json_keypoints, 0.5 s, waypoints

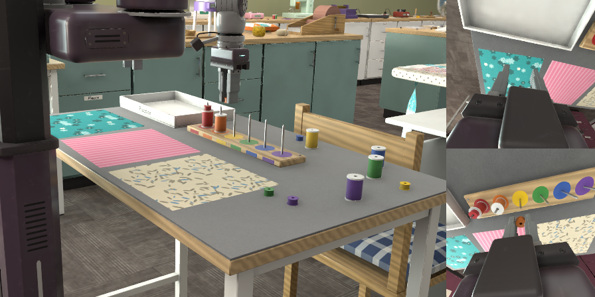R 384 7 117, 0 -1 -100, -2 -100 1, 20. L 312 363 160, 0 0 -100, -1 -100 0, 46. Base. Camera -456 -1074 378, 58 76 -28, 80 -60 3
{"right": {"points": [384.3, 8.0, 237.3, 384.3, 26.6, 117.0, 383.7, -13.4, 117.5]}, "left": {"points": [311.5, 363.3, 279.6, 311.4, 330.2, 159.6, 311.9, 396.5, 159.6]}, "base": [0.0, 0.0, 0.000]}

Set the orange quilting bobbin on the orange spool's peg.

{"right": {"points": [403.9, 62.5, 228.9, 404.1, 80.7, 108.8, 403.5, 43.6, 108.9]}, "left": {"points": [311.8, 363.1, 279.5, 311.5, 330.1, 159.4, 312.1, 396.4, 159.5]}}
